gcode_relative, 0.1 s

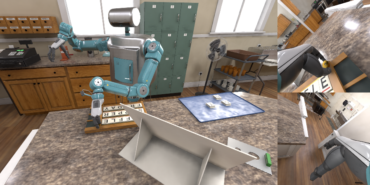R 421 -342 314, 0 0 -100, 100 0 0, 96, tips 15 -12 123, 21 106 124, 4 106 125. L 556 181 53, 0 0 -100, -68 -74 0, 17, tips 16 -24 124, 15 -68 125, 7 -45 63. Base. Camera 864 675 542, -72 -51 -48, -57 82 -1

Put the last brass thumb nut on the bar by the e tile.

T2 G91 G1 X0.1 Y0.2 Z1.6 A-0.1 B0.1 C2.4 S18.6
